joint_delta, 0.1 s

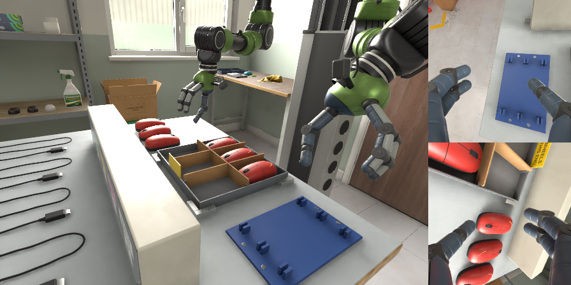R joints -24 -4 98 -3 -95 -3, 483 -50 113, 57 24 -79, 69 38 61, 67, tips 0 -43 146, 12 42 146, -12 42 146. L joints 39 -9 107 38 -88 40, 470 425 173, 58 30 -76, 10 -95 -30, 79, tips 0 49 146, 12 -48 146, -12 -48 147. Torso joints 764. Camera 791 585 333, -49 -77 -41, -85 52 4

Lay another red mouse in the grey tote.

R478523470329496316501t500500500i500500500m500500500 L500500500500500500501t500500500i500499500m500500500
